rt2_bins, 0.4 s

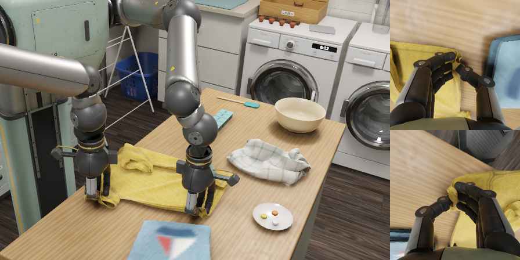R 417 -144 31, -5 5 -100, -67 74 8, 1, tips 0 -8 143, 23 8 146, 0 11 146, -23 9 145. L 626 -2 22, -2 7 -100, 33 -94 -7, 1, tips 0 8 143, 23 -8 145, 0 -11 146, -23 -8 145. Base. Camera 1120 -639 708, -55 67 -50, 75 65 6

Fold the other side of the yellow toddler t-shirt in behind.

0 123 139 150 120 120 113 255 128 129 128 128 127 128 128 128 128 128 127 128 126 132 141 119 125 128 254 128 128 128 128 128 128 128 128 128 128 128 128 128 128 128
